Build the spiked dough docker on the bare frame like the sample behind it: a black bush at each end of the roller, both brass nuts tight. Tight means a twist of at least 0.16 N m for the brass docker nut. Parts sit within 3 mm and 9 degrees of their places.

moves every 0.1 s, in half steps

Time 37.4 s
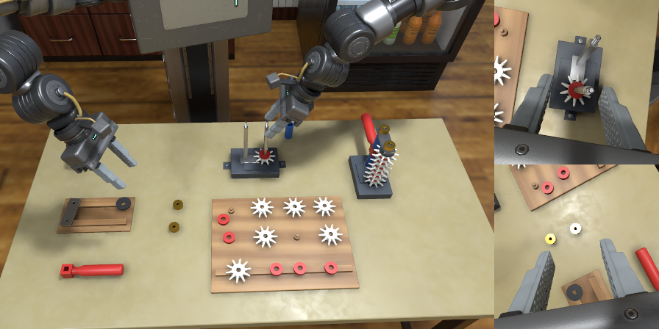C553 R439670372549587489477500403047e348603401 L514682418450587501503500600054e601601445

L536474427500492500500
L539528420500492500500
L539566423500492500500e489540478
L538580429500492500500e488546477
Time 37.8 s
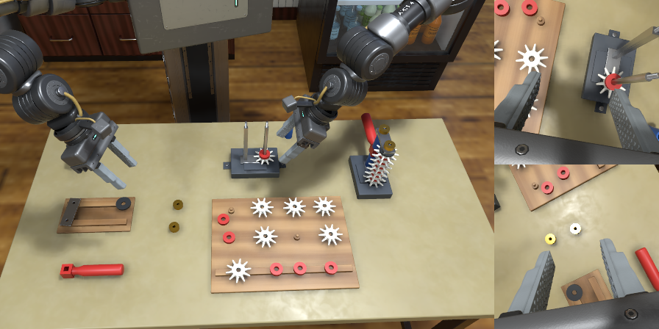C553 R440670372549587489477500403047e348603401 L522687402450586499497500600070e600603444

L536586433500492500500e484554474
L533590437500492500500e484558474
L531592441499490498500
L529590445499492498500
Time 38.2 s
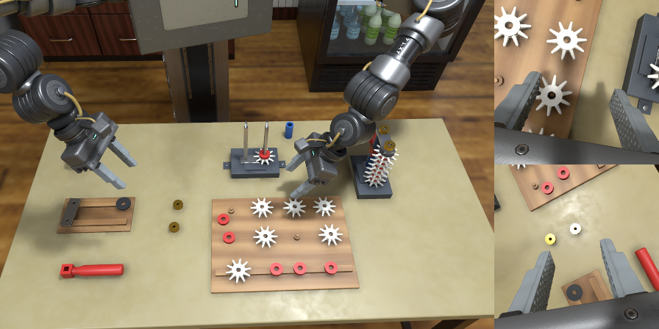C553 R439670372549587489477500403047e348603401 L529705390450587496491499600070e597614439

L523580459497494500500
L511562475497496500500
L505536489
hold
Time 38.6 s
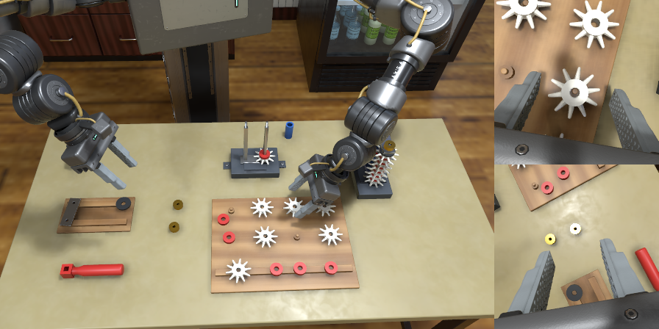C553 R440670372549587489477500403047e348603401 L531716385450587495489500599070e593622436

hold
hold
L501518502
L500534503
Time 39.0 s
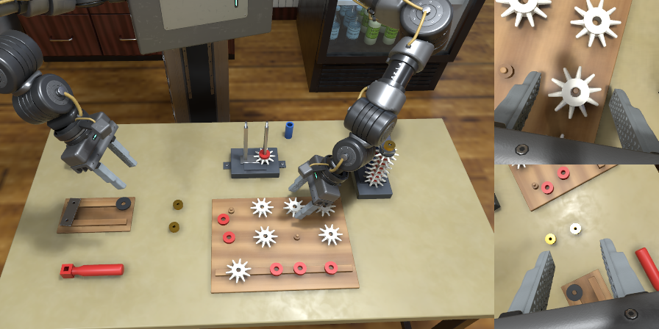C553 R439670372549587489477500403047e348603401 L531718385450587494489500599070e593623436

L500538503
L500528500
L500516500
L500508500
